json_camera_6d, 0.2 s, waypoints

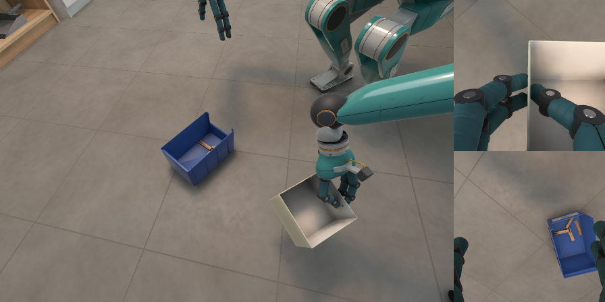R -44 -407 713, 6 55 83, 53 68 -50, 126, tips 0 -75 146, 12 74 147, -12 74 147. L 270 121 537, 29 85 44, -89 41 -20, 0, tips 0 7 145, 12 -7 146, -12 -7 146. Camera 763, -6 -55 -83
{"right": {"position": [-0.044, -0.407, 0.713], "rotation": [0.843, -0.474, 0.253, 0.534, 0.684, -0.498], "gripper": 0.126, "thumb": [0.000, -0.075, 0.146], "index": [0.012, 0.074, 0.147], "middle": [-0.012, 0.074, 0.147]}, "left": {"position": [0.270, 0.121, 0.537], "rotation": [0.348, 0.333, -0.876, -0.890, 0.411, -0.197], "gripper": 0.000, "thumb": [0.000, 0.007, 0.145], "index": [0.012, -0.007, 0.146], "middle": [-0.012, -0.007, 0.146]}}

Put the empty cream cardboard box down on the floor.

{"right": {"position": [-0.044, -0.407, 0.713], "rotation": [0.843, -0.474, 0.252, 0.534, 0.684, -0.497], "gripper": 0.126, "thumb": [0.000, -0.075, 0.146], "index": [0.012, 0.074, 0.147], "middle": [-0.012, 0.074, 0.147]}, "left": {"position": [0.302, 0.159, 0.536], "rotation": [0.244, 0.249, -0.937, -0.927, 0.343, -0.150], "gripper": 0.000, "thumb": [0.000, -0.014, 0.133], "index": [0.012, 0.009, 0.138], "middle": [-0.012, 0.010, 0.138]}}
